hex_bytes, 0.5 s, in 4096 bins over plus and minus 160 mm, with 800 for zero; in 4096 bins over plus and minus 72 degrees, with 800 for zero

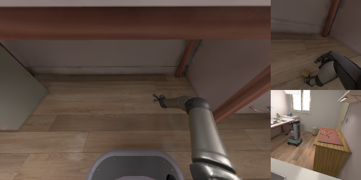R 203 703 528, -39 82 42, 73 0 68, 33, tips 12 8 105, 13 70 105, 5 37 62, -8 34 56. Base. Head 0 48. Camera 756, 0 74 67, 100 0 0

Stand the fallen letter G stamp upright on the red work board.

7748009CC800800800E358068DD8027FF73E802800800800800800800800800800800800
